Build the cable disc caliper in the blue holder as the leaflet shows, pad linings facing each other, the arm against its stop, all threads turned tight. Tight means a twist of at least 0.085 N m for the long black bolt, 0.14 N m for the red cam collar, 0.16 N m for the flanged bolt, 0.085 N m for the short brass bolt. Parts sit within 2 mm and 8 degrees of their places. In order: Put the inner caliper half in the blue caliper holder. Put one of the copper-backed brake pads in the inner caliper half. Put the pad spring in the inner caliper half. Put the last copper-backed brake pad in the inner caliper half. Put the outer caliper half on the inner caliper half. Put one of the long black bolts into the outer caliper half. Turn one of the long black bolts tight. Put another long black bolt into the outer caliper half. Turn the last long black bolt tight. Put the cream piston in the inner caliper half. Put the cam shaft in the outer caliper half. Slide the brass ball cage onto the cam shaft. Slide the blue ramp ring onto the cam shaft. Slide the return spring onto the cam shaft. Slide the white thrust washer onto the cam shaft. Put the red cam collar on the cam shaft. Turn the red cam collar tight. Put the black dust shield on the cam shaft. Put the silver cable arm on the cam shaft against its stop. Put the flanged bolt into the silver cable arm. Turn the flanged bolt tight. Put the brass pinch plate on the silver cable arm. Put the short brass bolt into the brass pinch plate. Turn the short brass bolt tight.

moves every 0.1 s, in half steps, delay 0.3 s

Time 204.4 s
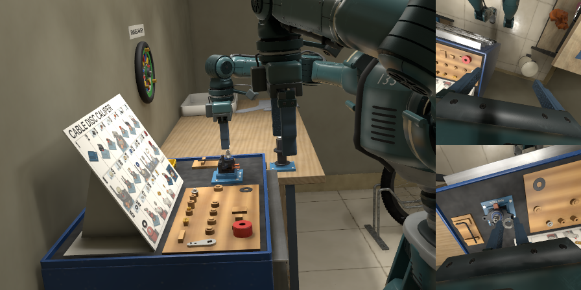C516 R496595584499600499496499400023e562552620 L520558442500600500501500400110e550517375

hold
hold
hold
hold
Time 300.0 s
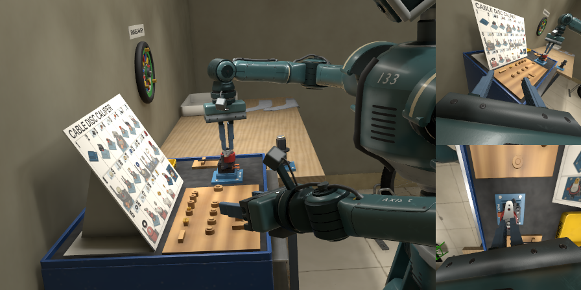C516 R497598589499600499400499495009e565556620 L501586454444521580582500557060e580557355

hold
R500502500500504500500
hold
hold
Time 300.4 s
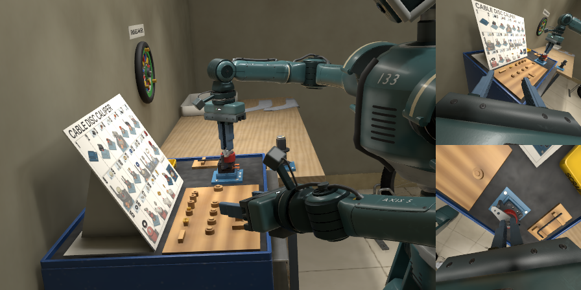C516 R496598589499600500422500563009e565555620 L501586454444521580582500557060e580557355

R500500500500452500514
R500500500500402500500
R500500500500382500500
R502500499500382500500
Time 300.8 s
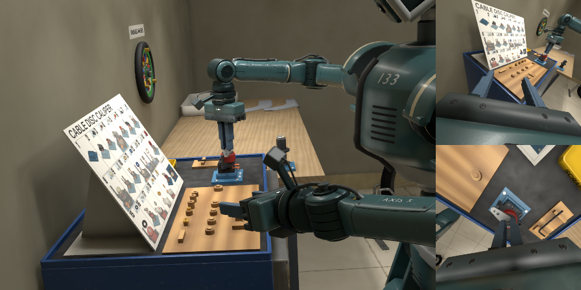C516 R496598589499600500424500564009e565555620 L501586454444521580582500557060e580557355

R503500500500382500500
R501500502500382500500e501494502
R500500503500382500500
R500500500500382500500
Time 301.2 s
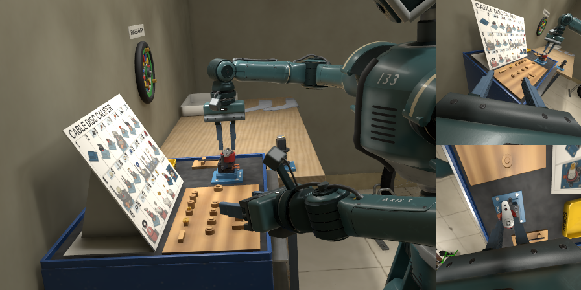C516 R497598588499600500400499492023e565556620 L501586454444521580582500557060e580557355

R500500500500382500500
R500500500502382499500
R500500503502382499500
R498500501500382500500
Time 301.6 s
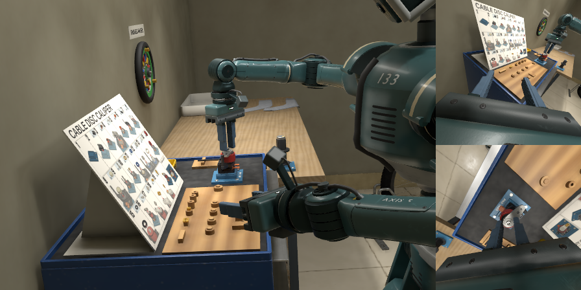C516 R497598589499600499442499419023e565555621 L501586454444521580582500557060e580557355

R498500501500382500500
R500500500500382500500e501496502
R500500500500382500500
R498500501500382500500
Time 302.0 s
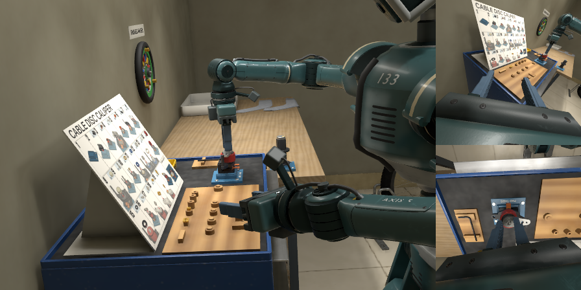C516 R497598589499600500525500403023e565556621 L501586454444521580582500557060e580557355

R498502501500382500500
R500500500500382500500
R500500500500380500500
R499500498502380499500e497494500
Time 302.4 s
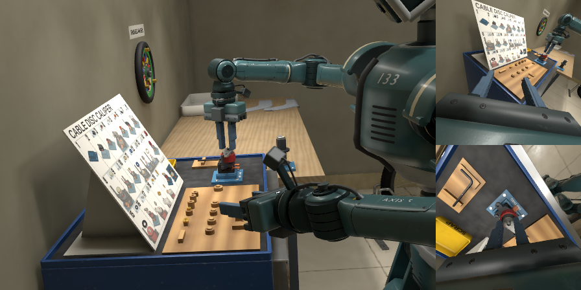C516 R496598589499600499590500457023e565555621 L501586454444521580582500557060e580557355

R499500498500382500500
R499500498500382500500
R500502500500382500500
R500502500500388500500
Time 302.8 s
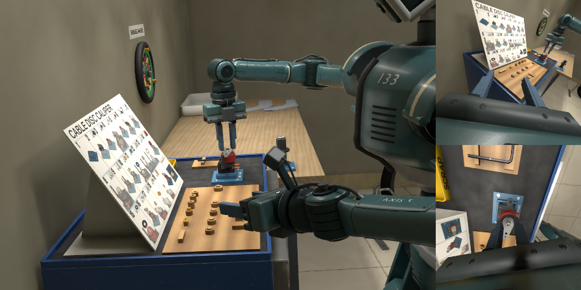C516 R496598589500600500591501542023e565555620 L501586454444521580582500557060e580557355

R500504500500430500500
R500504500500474500500
R500504500
hold
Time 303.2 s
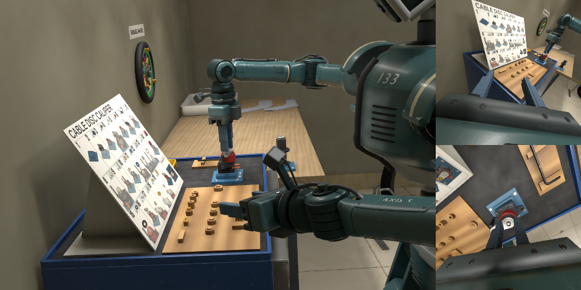C516 R496599589500600499529501596023e565555620 L501586454444521580582500557060e580557355

hold
hold
hold
R500502500500500500477
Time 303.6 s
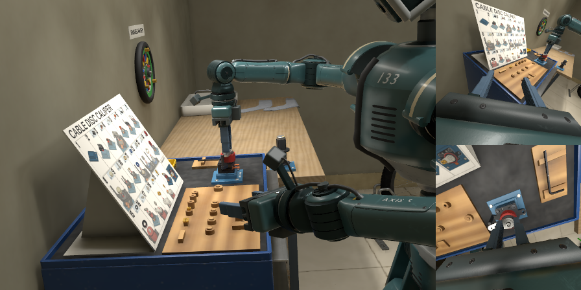C516 R496599589500600499517501598023e565555620 L501586454444521580582500557060e580557355

hold
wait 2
R500502500500524500500
R500502500500568500500
R501502502500600500500
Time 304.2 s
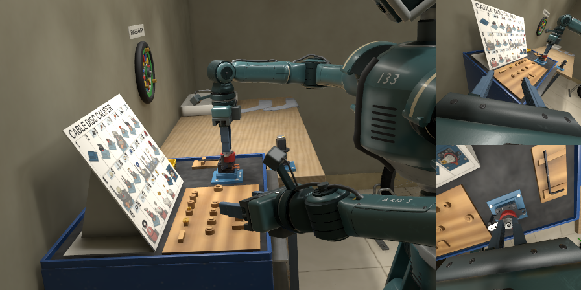C516 R496599589499600499517501598017e565555620 L501586454444521580582500557060e580557355

R501502502500610500500
R500502500500612500500
R500502500500612500500e498496501
R500502500500594500500
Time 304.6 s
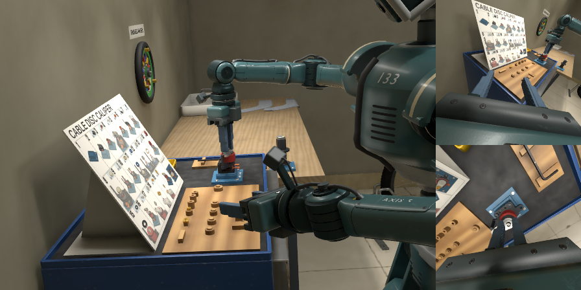C516 R496599589499600499557501582017e565556620 L501586454444521580582500557060e580557355

R500502500500566500500
R500502500500546500500
R498502501500538500500
R498502501500536500500
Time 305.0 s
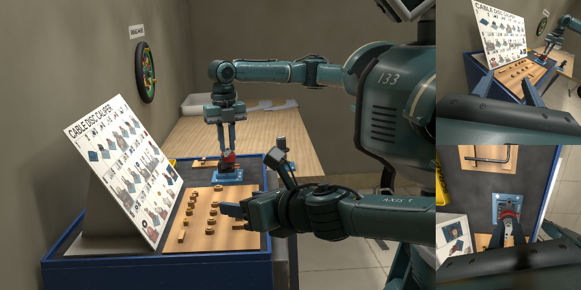C516 R497599589499600500598501519017e565555621 L501586454444521580582500557060e580557355

R498502501500536500500
R500502500500536500500
R500502500500538500500
R500502500500538500500
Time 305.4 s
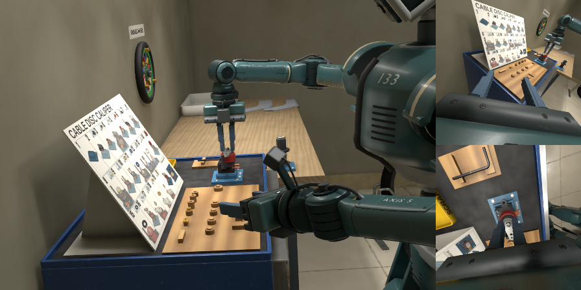C516 R497599589499600499599500488017e565555621 L501586454444521580582500557060e580557355

R498502501500536500500
R498502501500536500500
R498502501500536500500
R500502500500554500500
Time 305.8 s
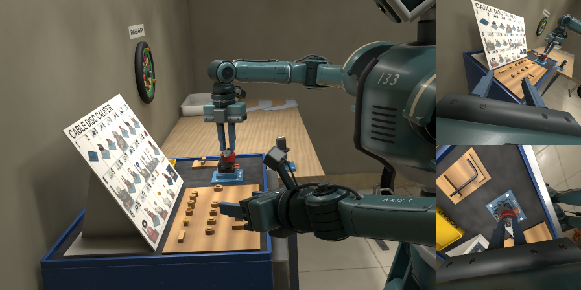C516 R497599589499600499592500461017e565556621 L501586454444521580582500557060e580557355

R499502498500582500500
R499502498500602500500e498494501
R499502498500612500500
R500502500500598500500
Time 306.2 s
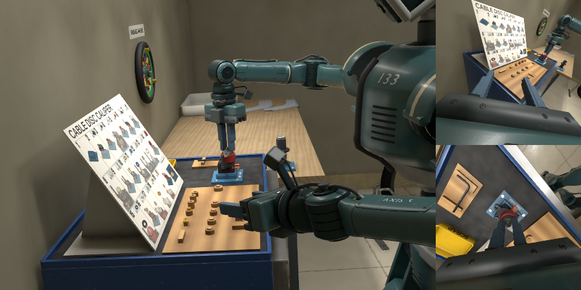C516 R497599589499600499575500434017e565556621 L501586454444521580582500557060e580557355

R500502500500572500500
R500502500500552500500
R500502500500546500500
R500502500500544500500
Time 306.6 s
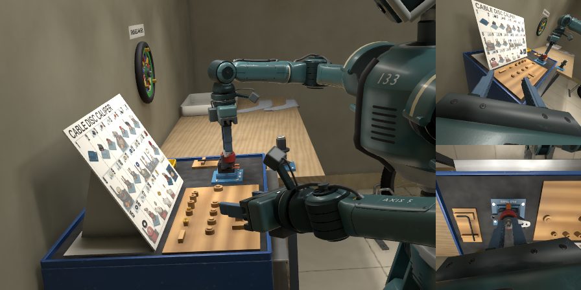C516 R497599589500600499511499401017e565555621 L501586454444521580582500557060e580557355

R500502500500544500500
R500502500500546500500
R500502500500546500500
R500502500500544500500
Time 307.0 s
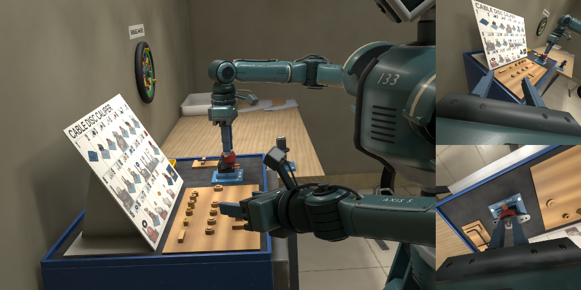C516 R497599589499600499475499403017e565555621 L501586454444521580582500557060e580557355

R500502500500544500500
R500502500500546500500
R500502500500546500500
R500502500500544500500
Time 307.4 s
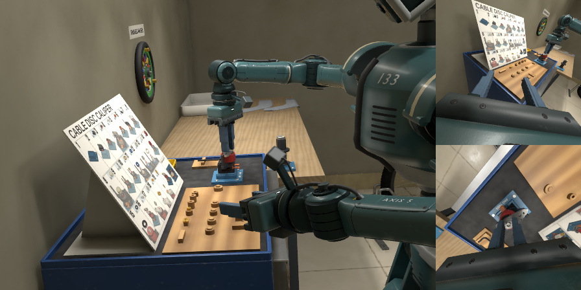C516 R497599589499600499444499417017e565556621 L501586454444521580582500557060e580557355

R500502500500544500500
R500502500500544500500
R500502500500544500500
R500502500500546500500e497494500
